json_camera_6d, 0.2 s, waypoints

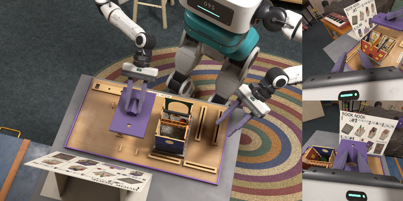R -69 30 1479, -19 96 18, -97 -22 14, 38. L 271 100 1435, -64 69 34, -57 -72 40, 50. Base. Camera 1550, -2 -48 -88
{"right": {"position": [-0.069, 0.030, 1.479], "rotation": [-0.171, 0.152, -0.974, -0.967, -0.216, 0.136], "gripper": 0.038}, "left": {"position": [0.271, 0.100, 1.435], "rotation": [-0.524, -0.060, -0.850, -0.566, -0.721, 0.400], "gripper": 0.050}, "base": [0.000, 0.000, 0.000]}

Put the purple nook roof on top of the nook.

{"right": {"position": [-0.017, 0.032, 1.474], "rotation": [-0.166, 0.153, -0.974, -0.969, -0.208, 0.132], "gripper": 0.028}, "left": {"position": [0.272, 0.100, 1.435], "rotation": [-0.526, -0.061, -0.849, -0.565, -0.721, 0.402], "gripper": 0.050}, "base": [0.000, 0.000, 0.000]}
